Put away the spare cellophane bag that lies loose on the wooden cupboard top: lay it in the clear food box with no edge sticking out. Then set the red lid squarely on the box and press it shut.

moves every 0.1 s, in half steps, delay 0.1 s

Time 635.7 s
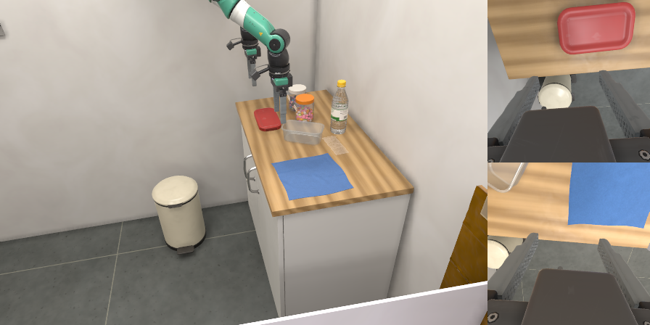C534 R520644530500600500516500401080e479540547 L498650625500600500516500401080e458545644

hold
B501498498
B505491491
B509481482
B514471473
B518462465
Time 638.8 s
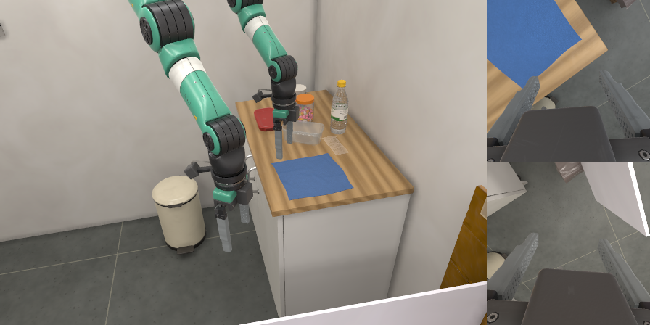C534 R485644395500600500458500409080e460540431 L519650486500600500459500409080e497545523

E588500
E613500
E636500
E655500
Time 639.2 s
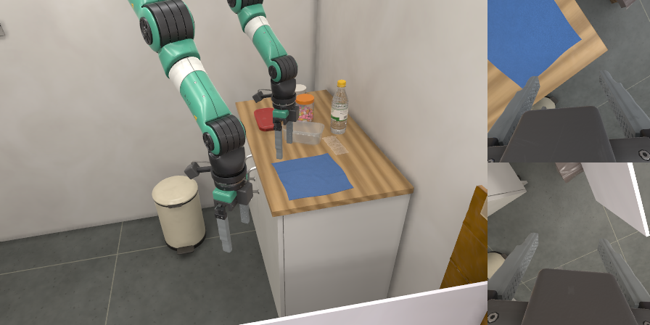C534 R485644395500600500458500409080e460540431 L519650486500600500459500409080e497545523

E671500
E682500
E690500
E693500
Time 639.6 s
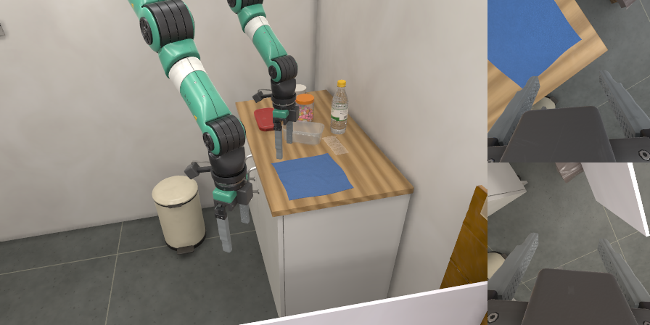C534 R485644395500600500458500409080e460540431 L519650486500600500459500409080e497545523

E691500
E685500
E675500
E660500
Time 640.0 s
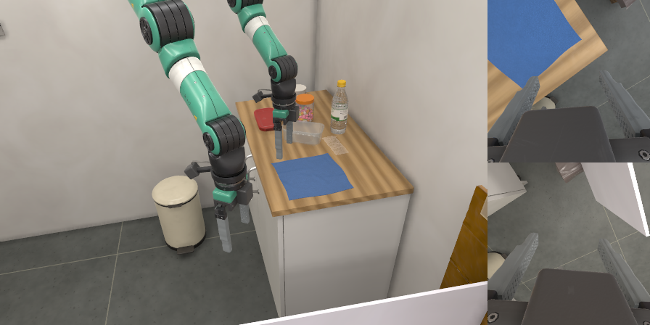C534 R485644395500600500458500409080e460540431 L519650486500600500459500409080e497545523

E642500
E619500
E595500
E568500
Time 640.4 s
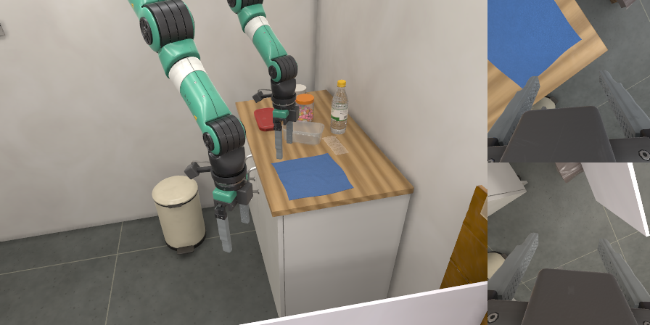C534 R485644395500600500458500409080e460540431 L519650486500600500459500409080e497545523

E541500
hold
hold
hold
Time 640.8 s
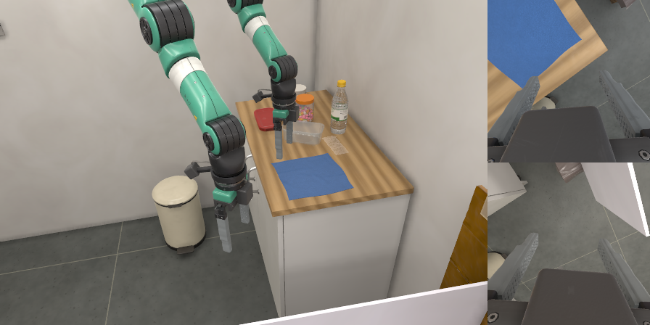C534 R485644395500600500458500409080e460540431 L519650486500600500459500409080e497545523

hold
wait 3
L508502502
Re500500500 L528506511496498498500e510510517
L557510524492498495500e519522535
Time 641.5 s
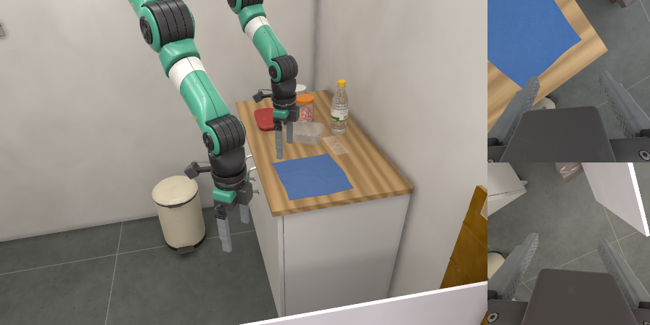C534 R485644395500600500458500409080e461539430 L521650486500600499459500409080e497546524

L587514543486496492500e526532559
L615516566484494489500e529544578
L634516590482492483500e526552597
L643514617482492478500e514556608
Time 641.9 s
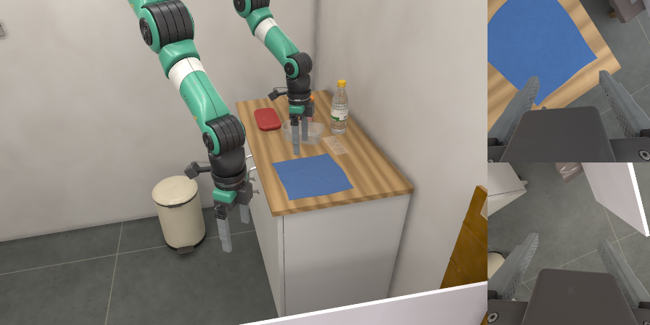C534 R485644395500600500458500409080e460541431 L538652496506599490462493408080e502552536

L641508639484492474500e501558617
L630500660489490470500
L613492670494490466500
L589486673498490466500
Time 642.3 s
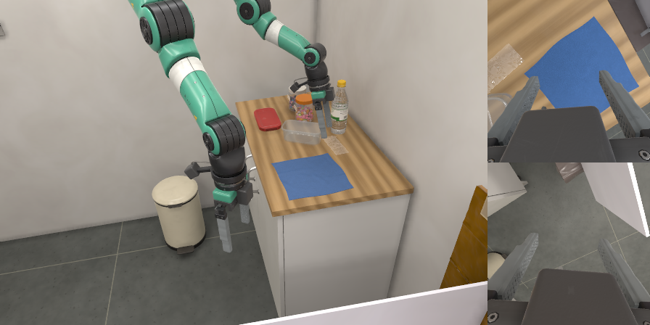C534 R485644395500600500458500409080e461540431 L562653522522596483465492407080e501562556

L565480662500490469500
L544478642503492475500
L527480610505492478500
L515486575
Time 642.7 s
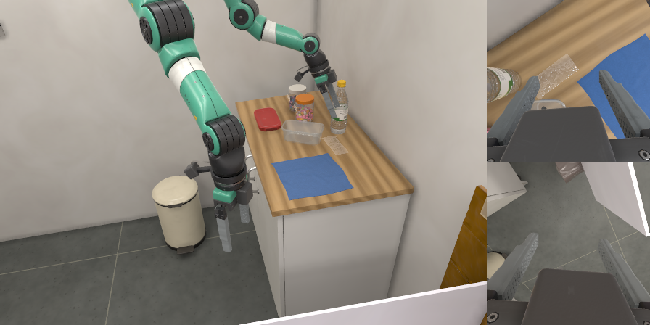C534 R485644395500600500458500409080e460540431 L571649548538591485469497405080e493568568

L507494538504496491500
L504498514
hold
hold
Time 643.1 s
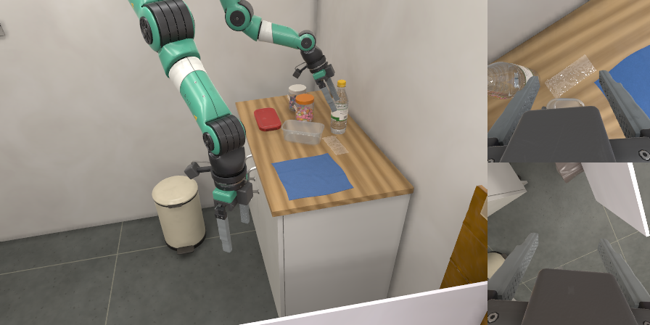C534 R485644395500600500458500409080e461540431 L572648553542590487470500404080e491568569

hold
R500504500e498506501 L500504500
R500516500e498518501 L500516500e502514499
R500532500e498534501 L500532500e502530499
R500548500e495556508 L500548500e503544501
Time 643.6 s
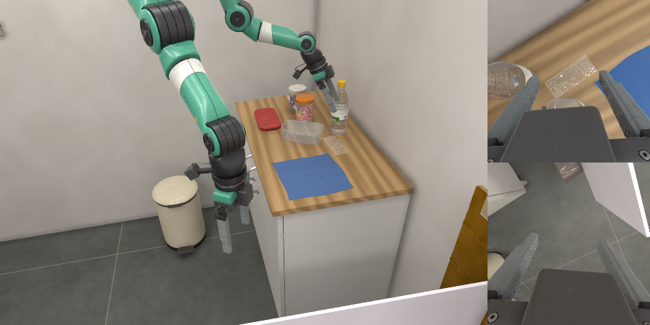C534 R485647395500600500458500409080e460542431 L572651553542590487470500404080e491570569

R500560500e493570511 L500560500e506550499
R500566500e493572511 L500564500e506552499
R502564499e495566508 L500562500e504554500
R501558497e498558501 L500556500e500554500
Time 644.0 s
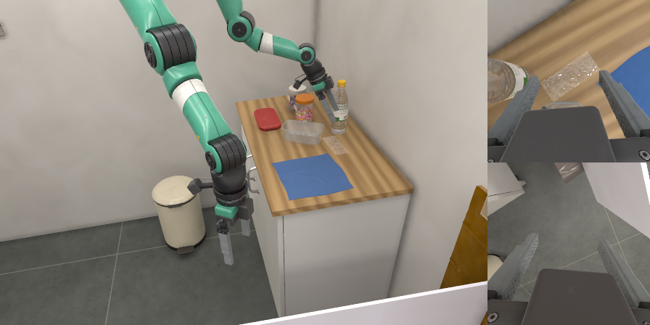C534 R484658395500600499458500409080e459555433 L572662553542590487470500404080e492580569

R502554496e500554500 L500554500e500554500
R501554497e500554500 L500554500e500554500
R502556499e498556501 L498556501e500554500
R502558499e499558503 L498558501e502554499
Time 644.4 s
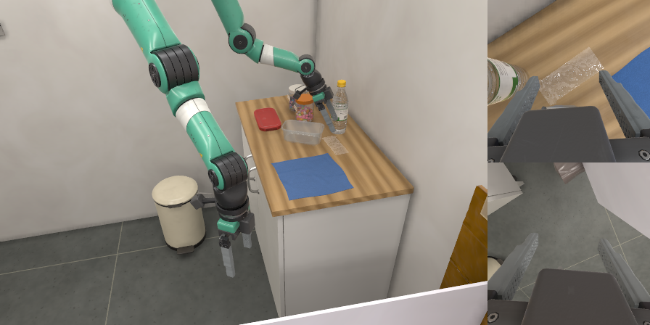C534 R484667395500600499458500409080e459564432 L572672553542590487470500404080e492590569

R502556499e498556501 L498556501e500554500
R502550499e504548495 L500548500e497556499
R501536497e509526488 L500534500e496548500
Re507510489
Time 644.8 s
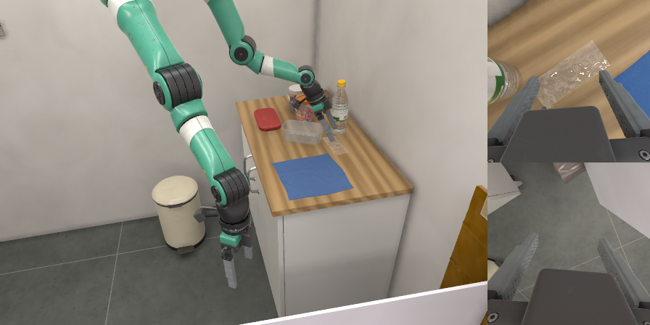C534 R485676395500600500458500409080e460573432 L572680553542590487470500404080e491600569

hold
hold
hold
hold
hold
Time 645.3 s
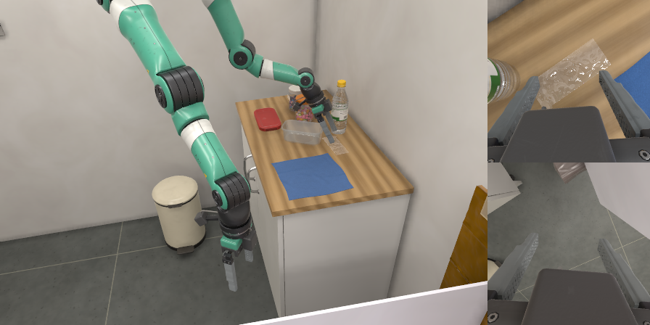C534 R485677394500600500458500409080e460573431 L572681553542590487470500404080e491601569

L506510499500500500460
L508520498501500502460
L512532497501500502460
L514538496501500502462
L515538498
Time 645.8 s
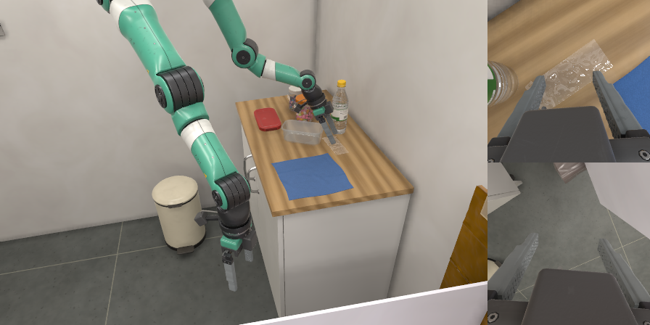C534 R485677394500600500458500409080e460572431 L573685553541590487470500404048e496599569

L512532497
L506520499
hold
hold
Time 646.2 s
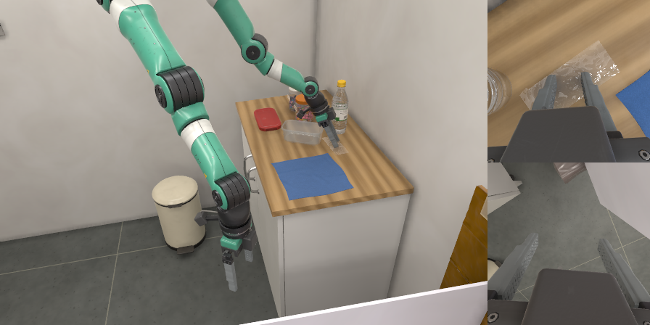C534 R485677395500600500458500409080e460572431 L576689552542590487470500404032e502596567

hold
hold
L497506499500500500490
R500500500 L497504499500500500490
L496506500500500500490
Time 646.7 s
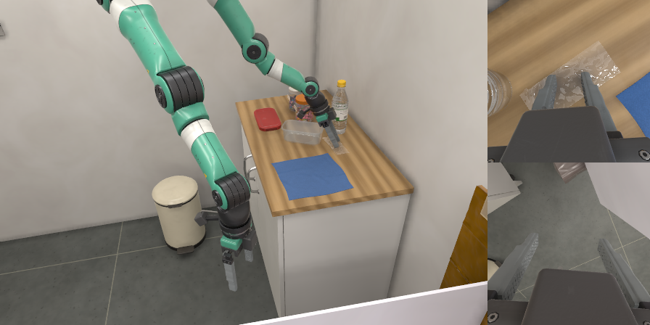C534 R485677395500600500458500409080e460573431 L576689552542590487470500404023e503596567

L494506501501500502490
L494506501501500502491
L494504501501500502494
L496504500500500500495
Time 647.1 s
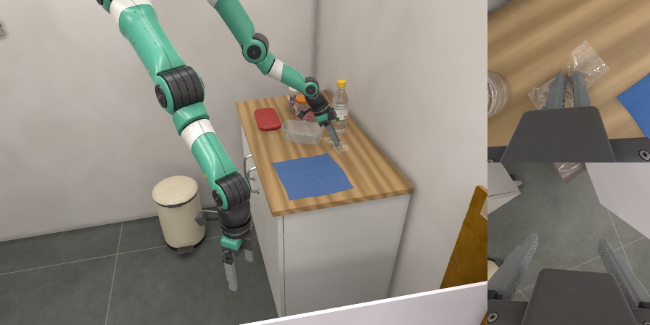C534 R485677395500600500458500409080e460573431 L576689552542590487470500404006e503596567

hold
L496506500
hold
hold
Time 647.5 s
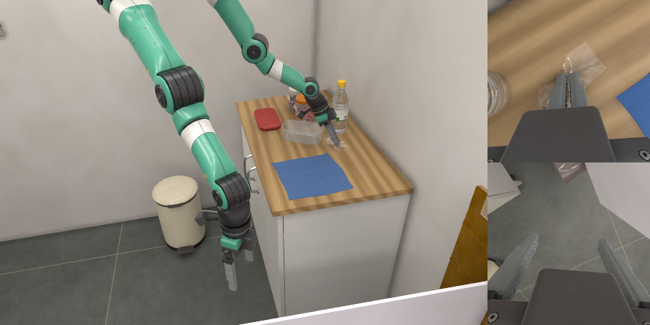C534 R485677395500600500458500409080e460572431 L576689552542590487470500404004e502596567

hold
hold
hold
hold
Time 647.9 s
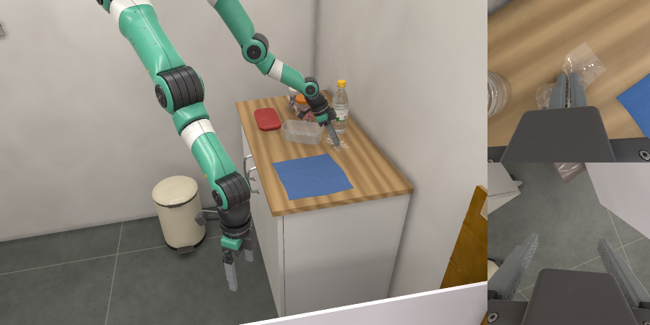C534 R485677395500600500458500409080e460572431 L576689552543590487470500404003e502596567

hold
hold
hold
hold
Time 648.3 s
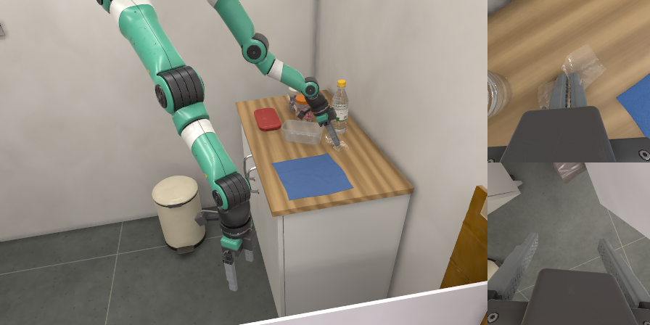C534 R485677395500600500458500409080e460573431 L576689552543590487470500404003e502596567

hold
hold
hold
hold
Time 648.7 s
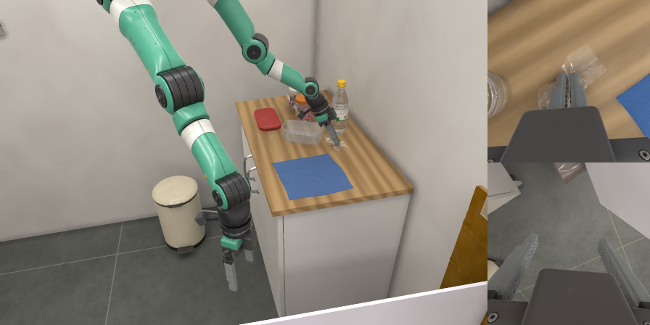C534 R485677395500600500458500409080e460572431 L576689552543590487470500404003e502596567

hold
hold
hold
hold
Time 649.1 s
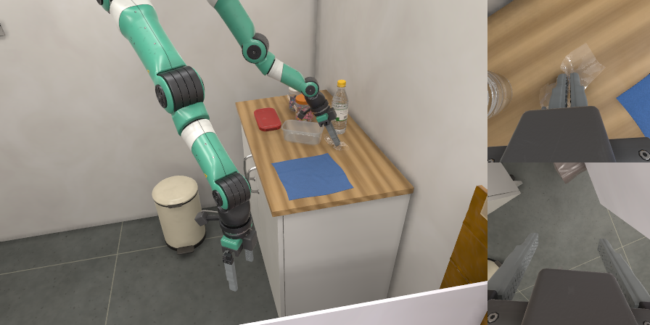C534 R485677395500600500458500409080e460572431 L576689552543590487470500404003e502596567

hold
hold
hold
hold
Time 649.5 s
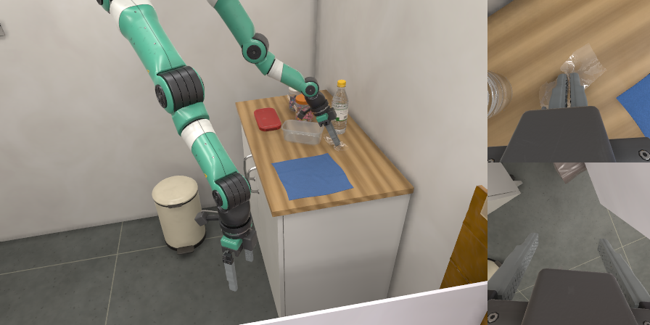C534 R485677395500600500458500409080e460572431 L576689552543590487470500404003e502596567

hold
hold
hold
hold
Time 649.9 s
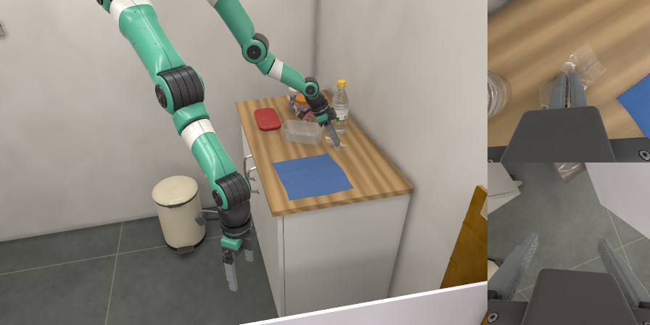C534 R485677395500600500458500409080e460572431 L576689552543590487470500404003e502596567

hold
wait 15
L492490502500496500500
L489466505497492495500
L485432507493486488500
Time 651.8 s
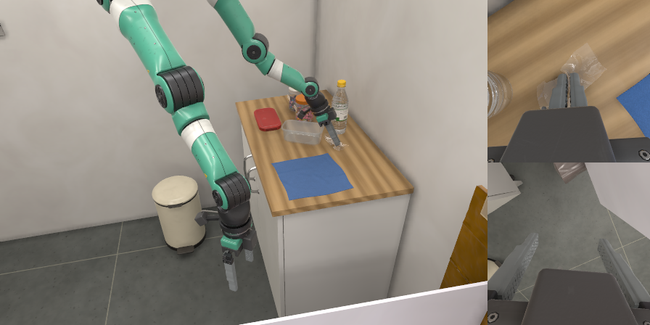C534 R485677395500600500458500409080e461573431 L576689552543590488471500404003e499598568

L486404508491480482500
L481392511489474478500
L473394514485468476500
L463418520481464481490
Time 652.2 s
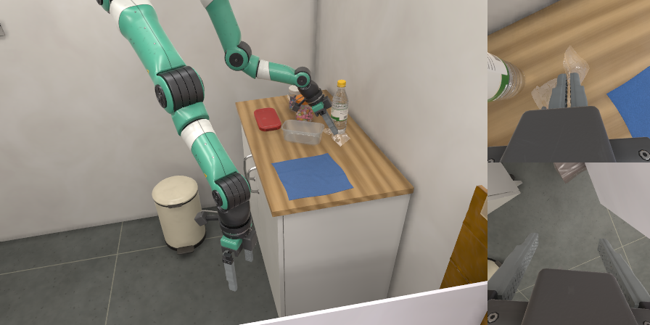C534 R485677395500600500458500409080e461572431 L573673554553584489483497401004e480604571

L456448524481460488500
L453474526482460494500
L451490527483460499500
L449496528483460499500
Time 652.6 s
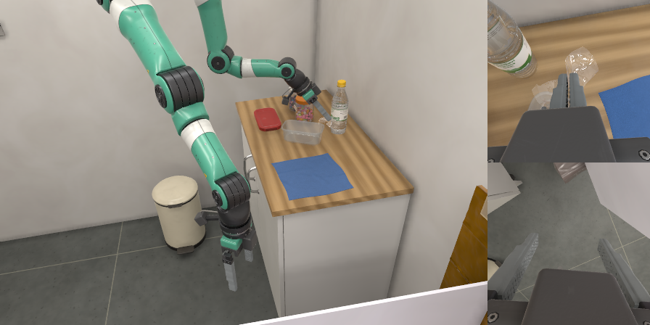C534 R485677395500600500458500409080e461572431 L565664558561579494506487401002e467605573

L448498529483460499500
L448498529483460499500
L447498528482460501500
L448498527481460500500
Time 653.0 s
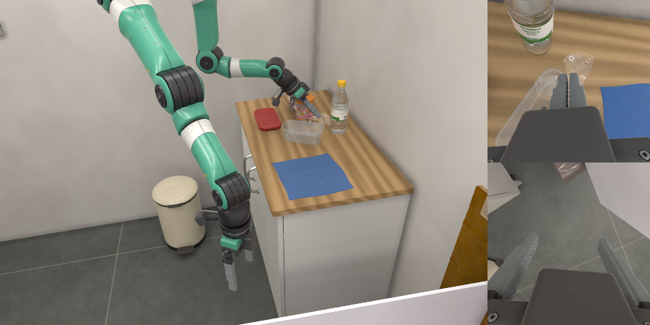C534 R485677395500600500458500409080e460572431 L556663563562578500530477407002e458604575

L450498526481460495500
L456498524484466493500
L465498519488472496500
L478498513493482500500
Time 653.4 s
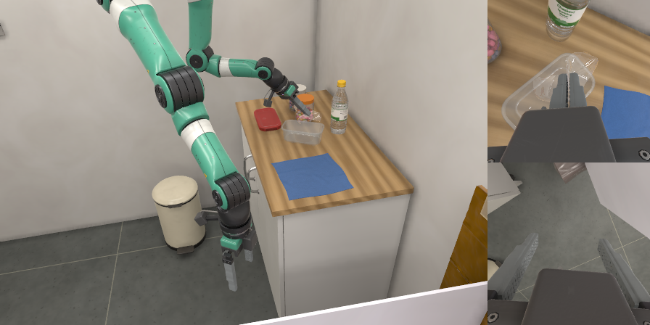C534 R485677395500600500458500409080e460572431 L547663567563577506549466420002e450603577

hold
hold
L500500500500500500500
hold
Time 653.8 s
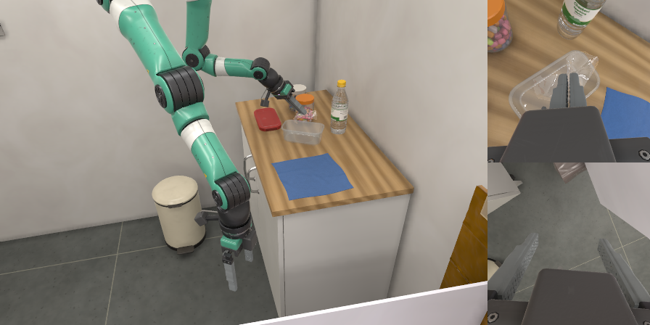C534 R485677395500600500458500409080e460572431 L545663569563578508554464424002e449602578

hold
hold
hold
L500524500501500506500
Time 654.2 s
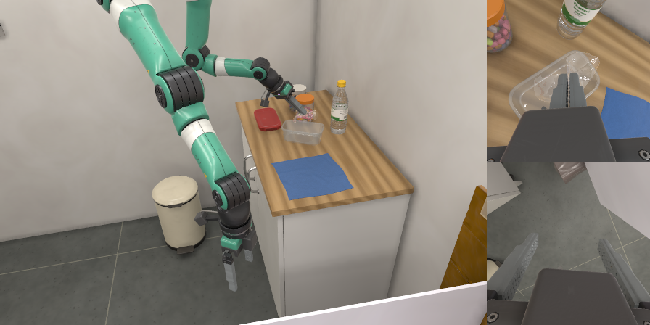C534 R485677395500600500458500409080e460572431 L545663568563577508554464423002e449602578

L500546500503500512500
L500568500504500519500
L497576499504500521500
L497580499504498521500
